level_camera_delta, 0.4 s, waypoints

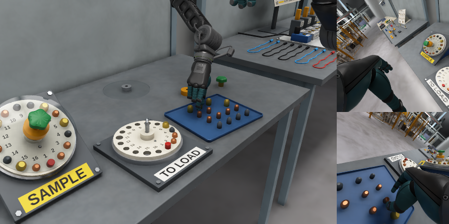R 112 454 920, -1 100 0, -36 0 -93, 16, tips 15 25 124, 15 68 125, 6 44 74, -10 40 66. L 157 71 589, 0 100 0, 68 0 73, 96, tips 15 12 123, 21 -106 124, 4 -106 125, -13 -107 122. Base. Camera 507, 1 47 88, 100 -1 0

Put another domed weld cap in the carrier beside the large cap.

R498528499500499500499t500500500i500500500m500500500r500500499 L500500500 B500500500
